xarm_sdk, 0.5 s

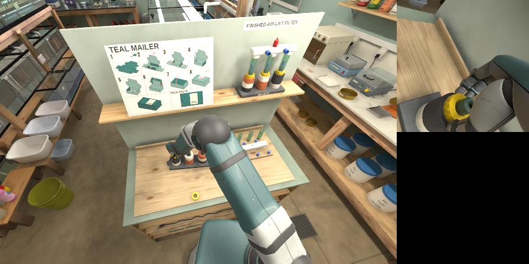R 474 452 1003, 7 -5 -100, 60 80 1, 36, tips 8 21 124, 21 70 125, 4 72 125. Base. Head 14 49. Camera 15 191 1808, 63 15 -76, 23 -97 0
arm.set_servo_cartesian([474.1, 452.3, 1003.2, 179.7, 4.8, 142.8])
arm.set_gripper_position(316)
arm.move_thumb(8.0, 20.5, 123.9)
arm.move_index(21.5, 70.4, 125.1)
arm.move_middle(4.4, 72.0, 125.4)
base.move(0.0, 0.0, 0.0)
head.move(13.5, 49.5)

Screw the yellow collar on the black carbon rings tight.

arm.set_servo_cartesian([477.0, 449.9, 1004.2, 180.0, -14.3, 116.7])
arm.set_gripper_position(177)
arm.move_thumb(20.7, 44.7, 117.7)
arm.move_index(20.2, 56.4, 121.2)
arm.move_middle(4.4, 63.2, 123.2)
